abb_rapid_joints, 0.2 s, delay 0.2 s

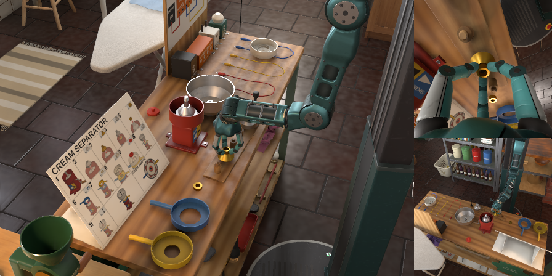R joints 16 -1 83 -38 -63 -112, 373 -147 56, -1 -1 -100, -30 96 0, 19, tips 0 -18 151, 16 9 151, -15 9 151. Torso joints 844. Base. Camera 309 1237 1290, 7 -76 -65, -99 -11 1
MoveAbsJ [16.0,-0.9,83.0,-37.6,-63.2,-111.6], vmax, fine, tool0;
g_MoveTo 18.9;
Set_thumb [0.0,-17.7,151.2];
Set_index [15.6,9.0,151.0];
Set_middle [-15.2,8.7,151.1];
Set_torso [844.2];
Set_base [0.0,0.0,0.0];

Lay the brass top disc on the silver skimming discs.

MoveAbsJ [16.1,-1.7,95.4,-34.8,-72.5,-119.1], vmax, fine, tool0;
g_MoveTo 3.9;
Set_thumb [0.0,-9.1,147.4];
Set_index [3.7,2.1,145.0];
Set_middle [-3.3,1.9,145.1];
